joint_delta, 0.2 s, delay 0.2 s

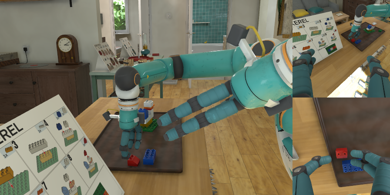R joints 77 71 -48 106 -98 93 -14, 497 -274 41, 0 -1 -100, -43 -90 1, 42, tips 0 -31 129, 12 29 130, -12 29 131. L joints 68 58 -2 139 -95 83 -70, 426 87 281, 42 -70 -58, -86 -51 -2, 126, tips 0 75 145, 12 -74 147, -12 -74 147. Torso joints 396. Base. Camera 590 458 423, -19 -94 -27, -98 20 -3

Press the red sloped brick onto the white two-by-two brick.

R486496495506488488506501t500500500i500500500m500500500 L500500499500500500500500
